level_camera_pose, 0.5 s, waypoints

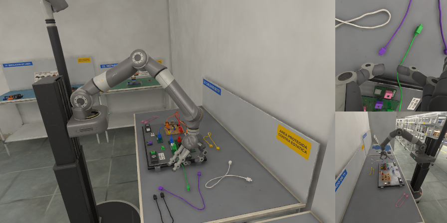R 94 668 935, -4 100 -7, -91 -6 -40, 25, tips 0 -26 158, 30 125 157, 0 23 160, -30 123 158. Base. Camera 739, -2 36 93, 100 6 0
R524667484496600493409494460025t500500500i500500500m500500500r500500500 B500500500

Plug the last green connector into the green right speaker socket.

R515673458494600500400494496025t500500499i500500501r500502499
